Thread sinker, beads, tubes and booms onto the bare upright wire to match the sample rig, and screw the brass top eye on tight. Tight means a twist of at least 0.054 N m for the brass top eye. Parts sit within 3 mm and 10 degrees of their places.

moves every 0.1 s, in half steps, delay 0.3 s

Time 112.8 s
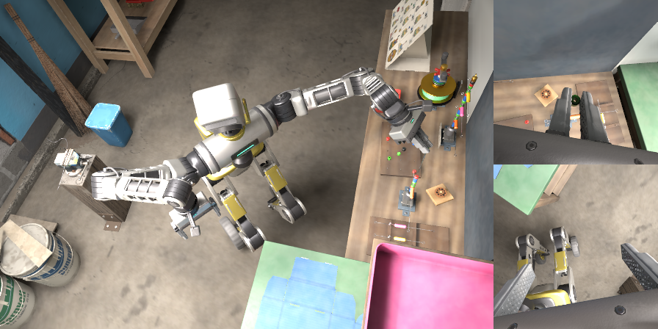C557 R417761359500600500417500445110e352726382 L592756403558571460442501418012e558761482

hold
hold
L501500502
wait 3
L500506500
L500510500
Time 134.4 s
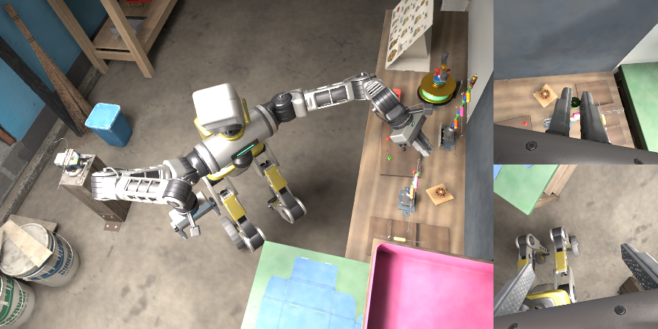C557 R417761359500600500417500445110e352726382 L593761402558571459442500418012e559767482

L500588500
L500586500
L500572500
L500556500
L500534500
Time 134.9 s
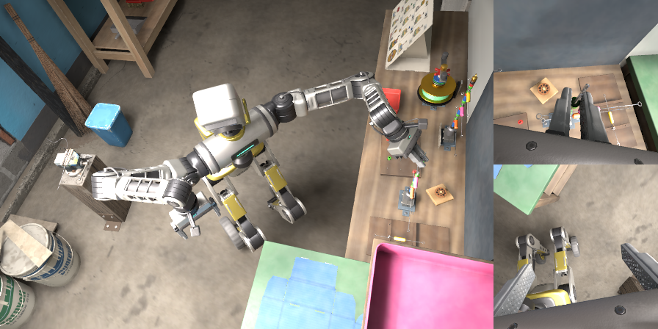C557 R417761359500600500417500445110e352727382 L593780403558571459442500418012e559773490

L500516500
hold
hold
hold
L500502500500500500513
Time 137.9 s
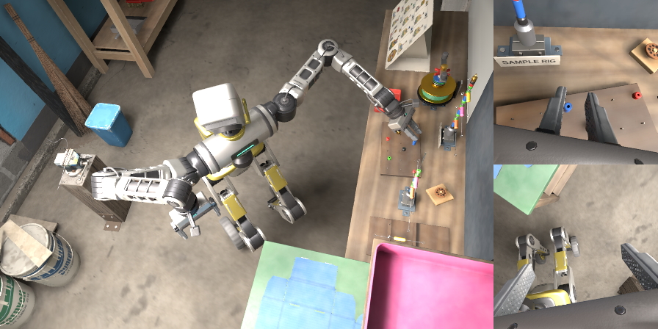C557 R417761359500600500417500445110e352726382 L612829464559571461445500417025e532772537

hold
L500518500
L500536500
L499542498
L500536500
L500524500
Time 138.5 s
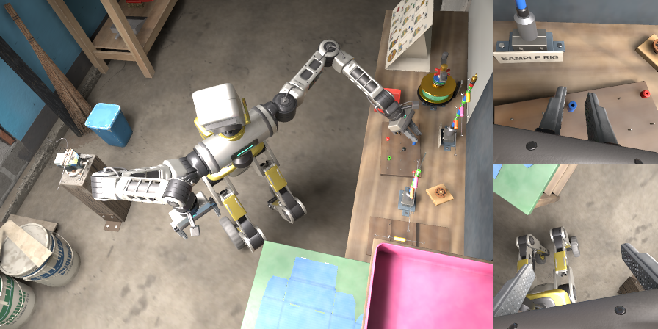C557 R417761359500600500417500445110e352726382 L612834464559571461445500417025e533773536

L500510500
hold
hold
L500500500498500501496
hold
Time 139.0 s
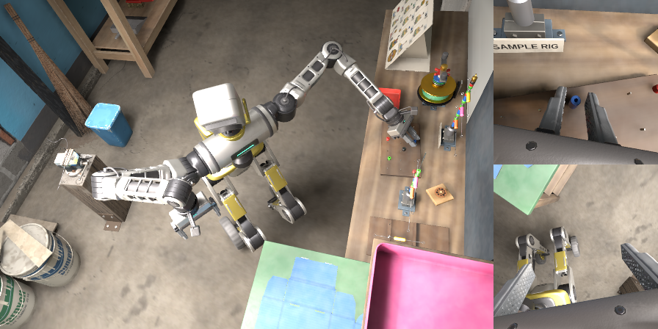C557 R417761359500600500417500445110e352726382 L612839464559571461445500417025e535773535

L500500500500500500496
L500500500
L500500500500500500496
hold
L500500500500500500496
hold
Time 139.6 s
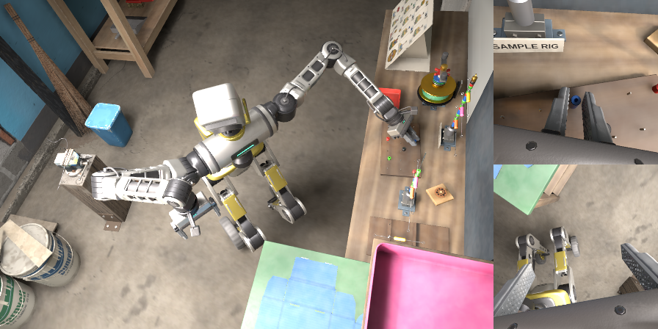C557 R417761359500600500417500445110e352726382 L612839464559571461445500417014e535773535

L500500500500500500497
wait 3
L500484500
L499466496499498498500
L497444484496496495500
L495428466492494490500e494512506
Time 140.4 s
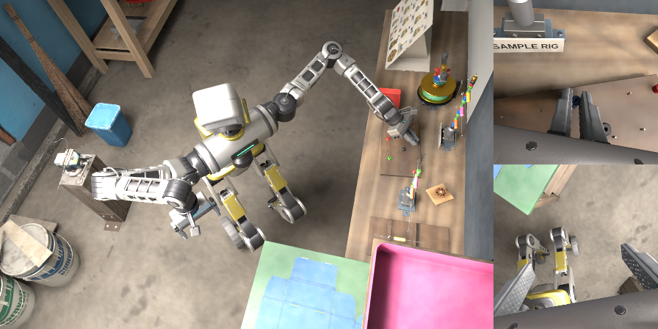C557 R417761359500600500417500445110e352726382 L612839464559571461445500417011e534773535

L493418447493492485500
L488414432493490485500
L484412425494492489500
L482412426495494491500
L481412429496496493500
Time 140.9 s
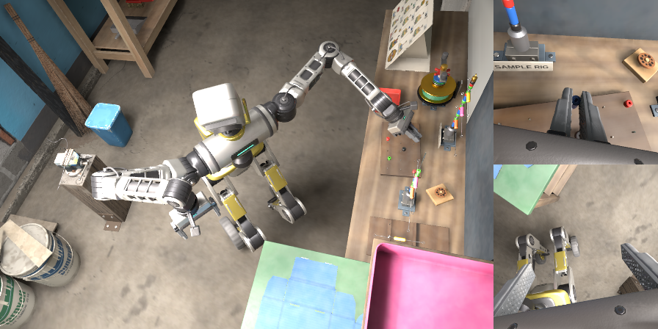C557 R417761359499600500417500445110e352726382 L610821455566564461449500414011e535775535

L477412432496496493500
L475408437
L472406442499498498500
L470404449
L470404453501502502500
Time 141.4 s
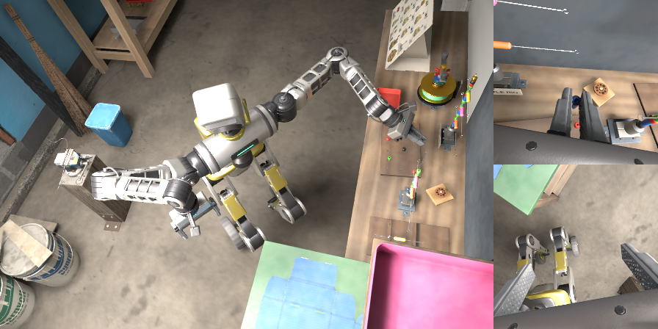C557 R417761359499600500417500445110e352726382 L605798436573557462454500411011e545776524

L467402458502504506500
L462400462504504507500
L461400465506506511500e528462419
L462406462508510512500
L472428442509514514500
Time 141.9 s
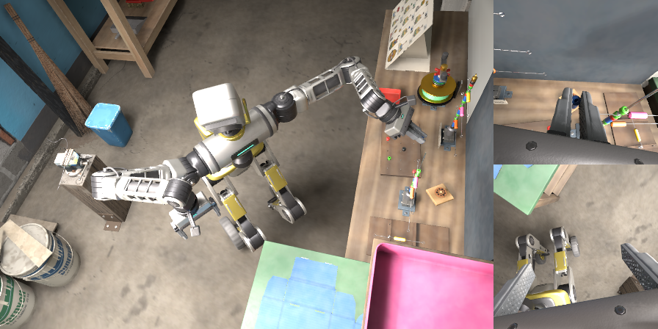C557 R417761359499600500417500445110e352726382 L596771424571559462453500412011e555773506

L485456423509514516500
L507486426506510511500
L523508444503506503500
L523512469
L512506485
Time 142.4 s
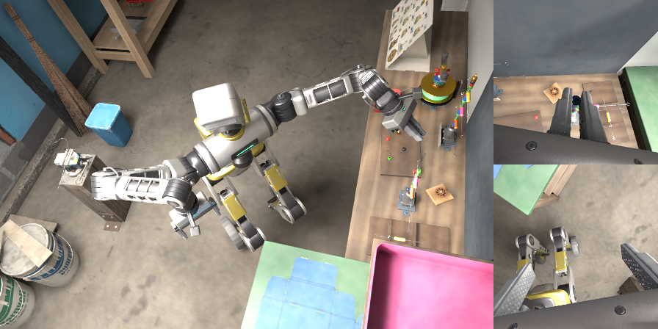C557 R417761359499600500417500445110e352726382 L589752409559570460444500417011e559762483

hold
hold
hold
L500506500
L500510500
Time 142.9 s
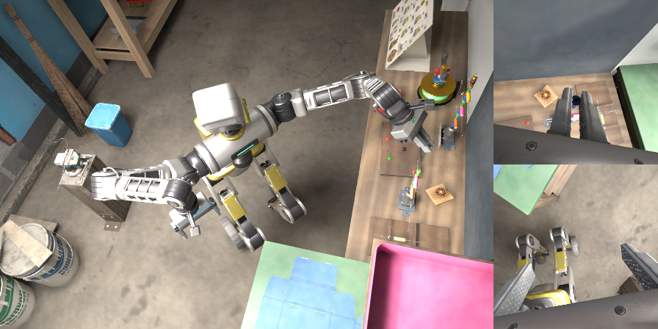C557 R417761359500600500417500445110e352726382 L593754403558571459442500418011e559762480

L500514500
L500516500
L500526500
L500538500
L500554500
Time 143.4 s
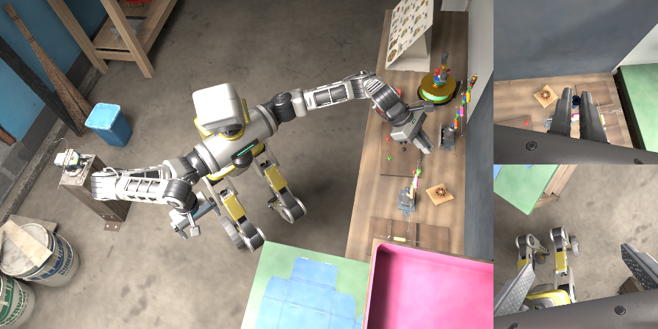C557 R417761359500600500417500445110e352726382 L593757403558571459442500418011e559764481

L500568500
L500576500
L500578500
L500566500
L500550500
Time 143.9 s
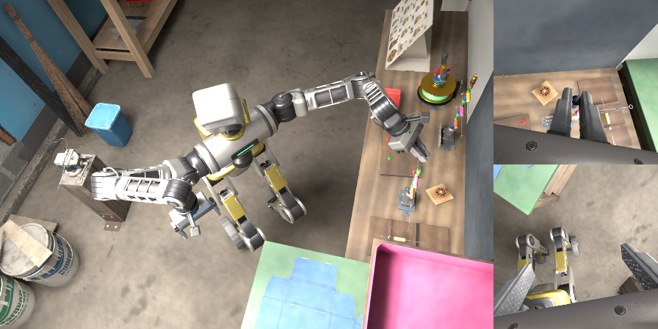C557 R417761359500600500417500445110e352726382 L593772403558571459442500418011e560770487

L500528500
L500514500
hold
hold
hold
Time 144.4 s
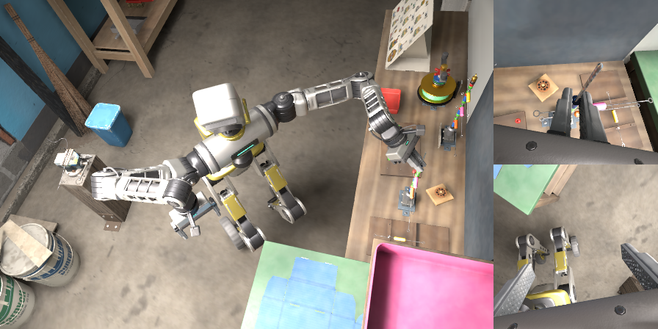C557 R417761359500600500417500445110e352726382 L593784403558571459442500418011e559774491

L500500500500500500513
hold
hold
hold
L490496508
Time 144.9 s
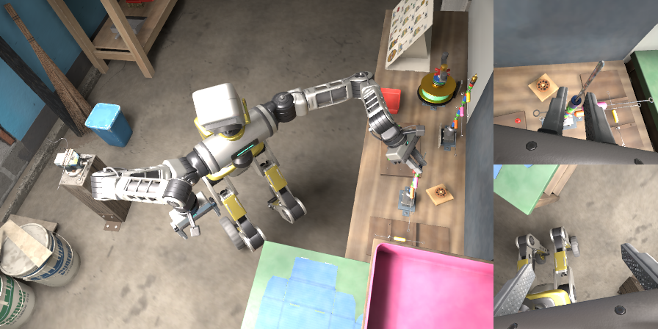C557 R417761359500600500417500445110e352726382 L593784403558571459442500418024e559774491

L472488522
L454482539
L446486552500502500500
L458508564500502500503
L485544575
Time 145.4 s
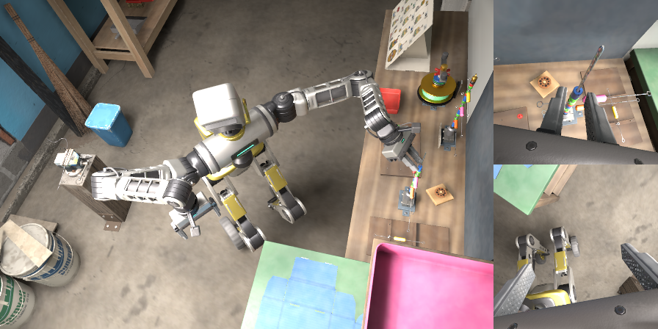C557 R417761359500600500417500445110e352726382 L587782407558571459442500418024e559774495

L507572580
L515584577500502500500
L513584578e438502599
L509580579500502500500e431498590
L505574585e423498587
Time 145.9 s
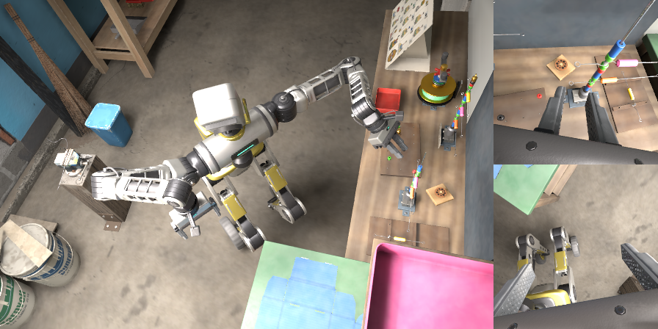C557 R417761359500600500417500445110e352726382 L584794426558570458441500419027e549775518

L499568591500502500500
L498564595500504500500
L501560599501504502500
L505560597501504502500
L510562594501506502500
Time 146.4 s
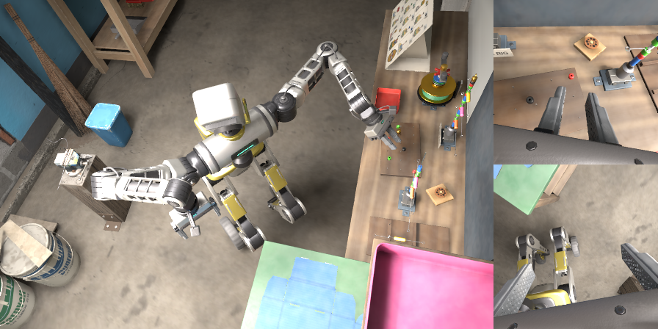C557 R417761359500600500417500445110e352726382 L585813450557570457440500420027e528774541

L513564578
L513564553500504500500e478504509
L508550529e496506501
L504524511e502500499
L501506502503500501500e504500499
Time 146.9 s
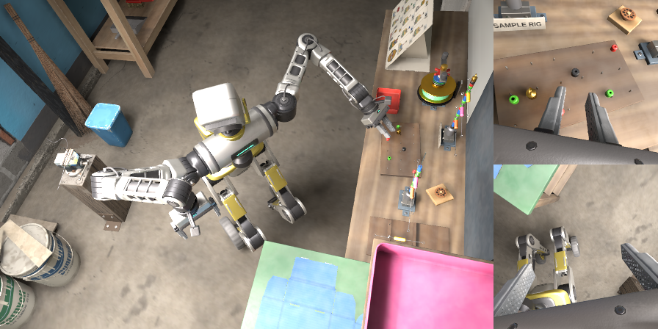C557 R417761359500600500417500445110e352726382 L588830471555570455436500423027e512771548

hold
hold
hold
L499514498
L499528498
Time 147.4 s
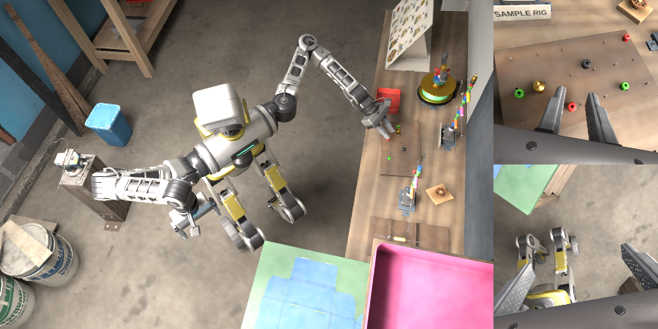C557 R417761359500600500417500445110e352726382 L588833473554571455436500423027e513771548

L502534499
L500530500
L500520500
hold
L500502500
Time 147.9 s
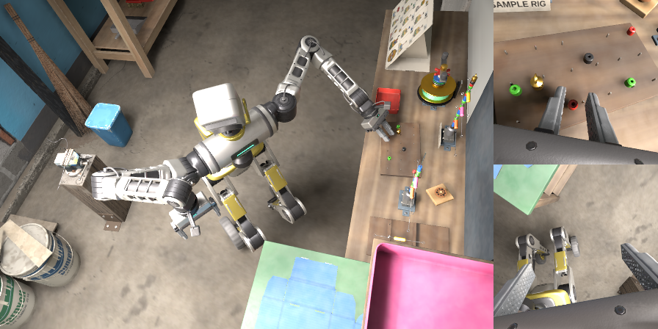C557 R417761359500600500417500445110e352726382 L588839472554571455436500423027e514774548

L500500500500500500496
hold
L500500500500500500496
hold
L500500500500500500496
